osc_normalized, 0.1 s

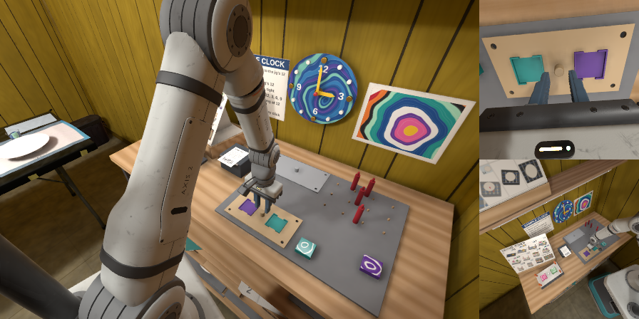R 457 152 61, 0 0 -100, -24 97 0, 29. Camera 114 -206 660, 46 63 -63, 79 -61 -4

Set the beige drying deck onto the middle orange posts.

[0.003, 0.000, -0.044, 0.000, 0.000, 0.000, 0.47]
